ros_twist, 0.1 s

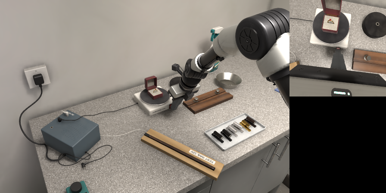R 657 -50 32, 39 0 -92, 0 -100 0, 0. Camera -14 499 713, 70 -41 -59, -50 -87 1

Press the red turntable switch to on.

twist: {linear: {x: 0.011, y: 0.002, z: 0.005}, angular: {x: 0.00, y: 0.00, z: 0.00}}
gripper: {position: 0.000}
